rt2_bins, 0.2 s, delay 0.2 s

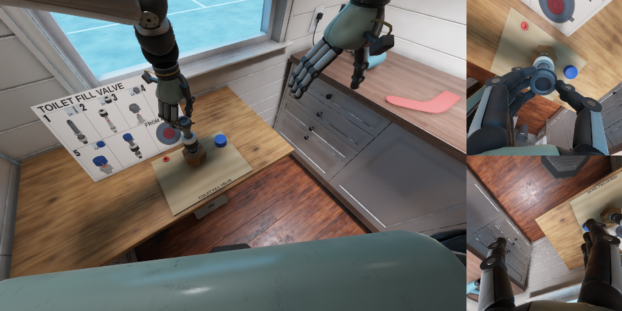R 462 -266 1210, 0 0 -100, 0 100 0, 126, tips 0 -75 145, 23 74 147, 0 74 147, -23 74 147. L 542 109 1067, 1 1 -100, 81 -59 0, 38, tips 0 26 145, 23 -21 146, 0 -30 147, -23 -22 146. Camera 127 -8 1436, 57 -6 -82, -11 -99 0

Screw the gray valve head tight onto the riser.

0 128 128 128 128 128 128 0 128 128 128 128 128 128 128 128 128 128 128 128 128 128 128 128 129 48 209 128 128 128 128 128 128 128 127 129 128 128 128
